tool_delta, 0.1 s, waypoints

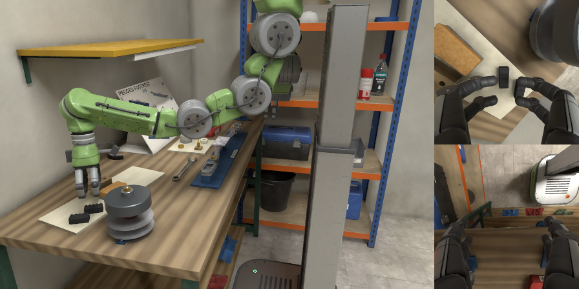R 275 422 1604, 0 100 0, -25 0 -97, 126, tips 18 -74 147, 18 74 147, -18 74 147, -18 -74 147. L -359 443 796, 4 99 -13, 29 -14 -95, 29, tips 18 23 131, 18 -22 131, -18 -22 131, -18 23 131. Base. Camera 505, 0 35 94, 100 1 0

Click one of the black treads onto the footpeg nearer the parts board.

R500499500500500500500i500500500m500500500 L500500502500500500499t500500501m500499500r500500500 B500500500
